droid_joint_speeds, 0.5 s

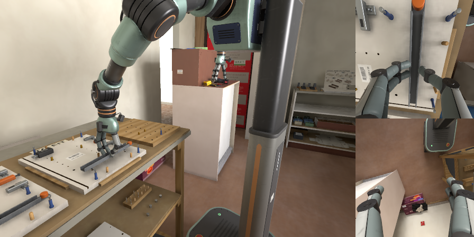R joints -16 87 130 78 -80 -50, 351 -380 280, 0 0 -100, 0 100 0, 126, tips 0 -75 146, 12 74 147, -12 74 147. L joints -40 70 97 64 -47 21, 292 535 63, 9 0 -100, -97 -22 -9, 15, tips 0 16 145, 12 -16 146, -12 -16 146. Torso joints 900. Base. Camera -333 864 393, 63 -72 -29, -76 -65 0

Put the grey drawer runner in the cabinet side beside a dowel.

[0.00, 0.00, 0.00, 0.00, 0.00, 0.00, 0.00, 0.000, 0.000, 0.000, 0.000, 0.000, 0.000, 0.000, 0.000, 0.000, 0.06, -0.08, -0.02, -0.04, -0.07, -0.04, 1.00, 0.000, 0.000, 0.000, 0.000, 0.000, 0.000, 0.000, 0.000, 0.000, 0.000, 0.000, 0.000, 0.000]
